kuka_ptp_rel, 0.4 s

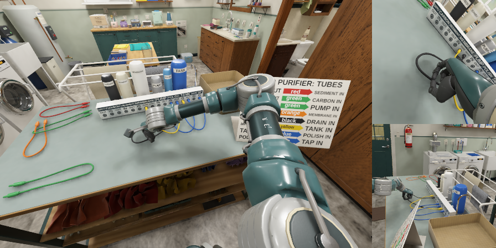R joints 96 52 -113 109 -130 56 -106, 575 -167 871, 0 0 -100, 100 0 0, 0, tips 19 38 108, 21 53 108, 7 45 63, -10 42 56, -22 42 51. Torso joints 652. Base. Head -36 43. Camera 121 -53 1379, 59 -43 -68, -59 -81 0

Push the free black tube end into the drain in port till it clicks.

PTP_REL {A1 1.89, A2 -4.57, A3 0.06, A4 8.34, A5 -1.84, A6 14.66, A7 19.11}
GRIP(0.5)
SET_torso({t1 -5.2})
